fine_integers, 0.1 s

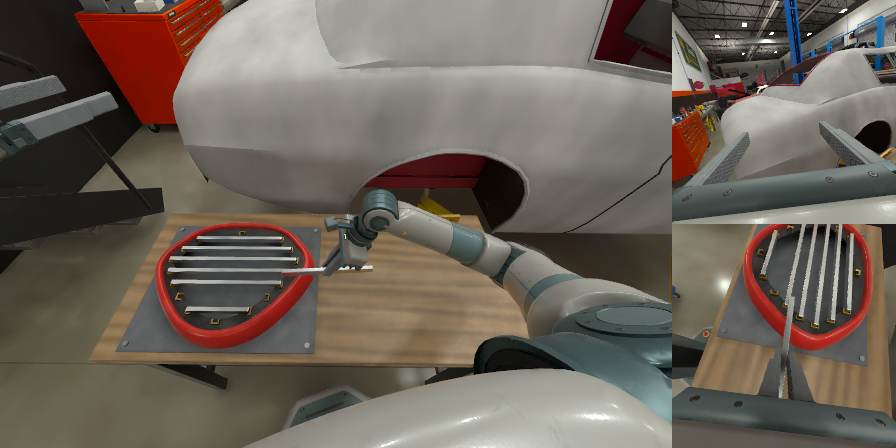R 466 -106 112, 11 43 -90, 97 -25 0, 12. L 674 255 545, 73 -68 -7, -68 -73 -1, 128. Base. Camera 128 -23 732, 60 -19 -77, -30 -95 0
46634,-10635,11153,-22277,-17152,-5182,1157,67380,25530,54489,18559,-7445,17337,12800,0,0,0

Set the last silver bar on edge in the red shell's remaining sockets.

47574,-3420,11231,-22415,-17025,-5363,10,67368,25583,54484,18546,-7450,17338,12800,-2,-11,0
